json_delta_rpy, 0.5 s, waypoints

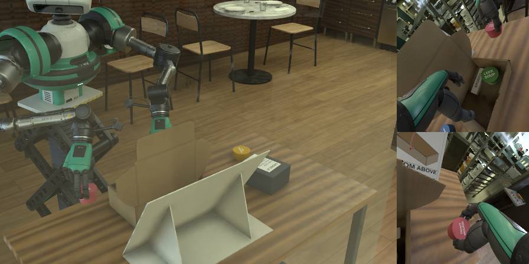R 447 -380 146, 0 -1 -100, 45 -89 1, 48, tips 15 13 124, 24 76 125, 6 77 125, -10 42 56, -22 42 51. L 528 -126 147, 4 2 -100, -56 83 0, 72, tips 15 -4 125, 24 -90 125, 6 -90 125, -10 -40 66, -21 -39 59. Base. Camera 1285 -1187 888, -44 78 -44, 87 50 0

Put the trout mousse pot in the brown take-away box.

{"right": {"position": {"x": 44.1, "y": 132.6, "z": 24.2}, "rotation": {"roll": 0.2, "pitch": 0.2, "yaw": 11.6}, "grip": 0.35, "thumb": {"thumb_x": 1.3, "thumb_y": 21.3, "thumb_z": -3.8}, "index": {"index_x": -1.3, "index_y": -10.8, "index_z": -1.8}, "middle": {"middle_x": 0.0, "middle_y": -10.9, "middle_z": -2.7}, "ring": {"ring_x": -0.2, "ring_y": 0.2, "ring_z": -0.1}, "little": {"little_x": 0.4, "little_y": 0.0, "little_z": -0.2}}, "left": {"position": {"x": 43.9, "y": 140.6, "z": -3.4}, "rotation": {"roll": 2.0, "pitch": -2.5, "yaw": -0.9}, "grip": 0.83, "thumb": {"thumb_x": -0.1, "thumb_y": 4.9, "thumb_z": 0.0}, "index": {"index_x": 0.0, "index_y": -4.2, "index_z": 0.0}, "middle": {"middle_x": 0.0, "middle_y": -3.8, "middle_z": 0.0}, "ring": {"ring_x": 0.0, "ring_y": 0.0, "ring_z": 0.2}, "little": {"little_x": 0.7, "little_y": 0.0, "little_z": -0.5}}}
